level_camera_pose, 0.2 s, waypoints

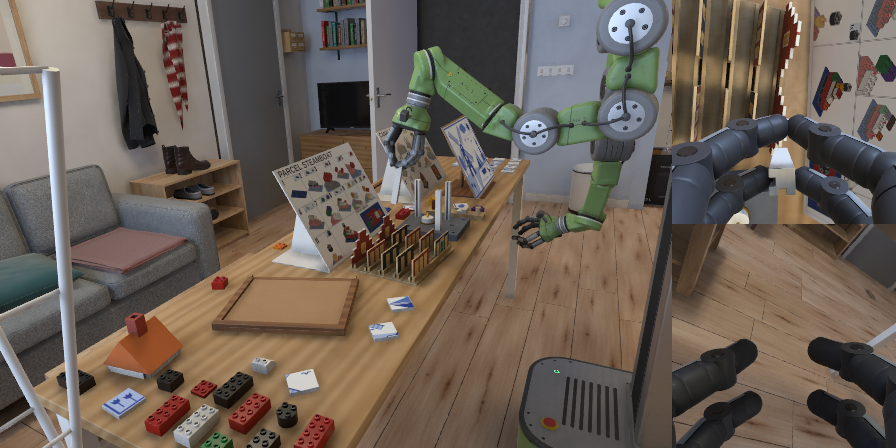R 634 642 1551, -67 42 62, 36 -55 76, 29, tips 18 -23 147, 18 22 147, -18 22 147, -18 -22 147. L 150 260 1180, -32 95 -2, -84 -28 47, 0, tips 19 8 146, 18 -5 146, -18 -15 147, -18 13 147. Base. Camera 1278, -2 34 94, 100 7 0
R658660638433542562536445576029t500500500i500500500m500500500r500500500 L537565545468595498416472547000t500500500i500500500m500500500r500500500 B500500500

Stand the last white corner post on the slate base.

R658660638433542562536445576030 L539571555467594498417472548000t500497499i500503499m500506498r500494498
